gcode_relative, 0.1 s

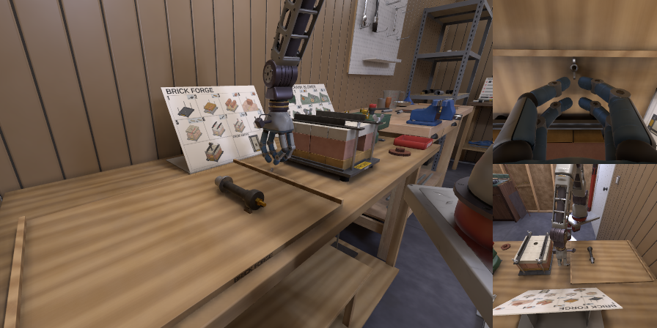R 631 -399 867, 1 0 -100, 88 -48 1, 10, tips 19 -14 146, 18 13 145, -18 13 145, -18 -12 145. Base. Camera 501 288 1096, 30 -89 -34, -95 -32 -1

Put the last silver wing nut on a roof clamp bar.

G91 G1 X0.5 Y1.3 Z-4.1 A0.0 B0.0 C0.0 S0.9
M100 (thumb) 0.0 6.9 -2.8
M100 (index) 0.0 -11.1 -4.4
M100 (middle) 0.0 -11.0 -4.4
M100 (ring) 0.0 13.1 -4.7
